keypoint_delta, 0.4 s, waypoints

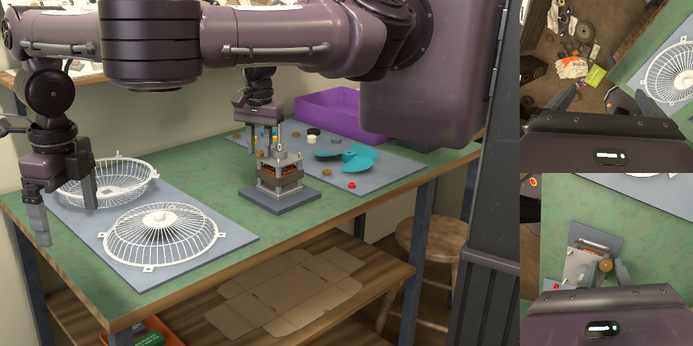R -7 462 1176, 0 100 0, -90 0 43, 31. L -303 393 714, 0 100 0, 28 0 96, 110. Base. Camera 589, 0 41 91, 100 1 0

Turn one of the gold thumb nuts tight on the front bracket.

R500500500502500538497499462 L500500500 B500500500
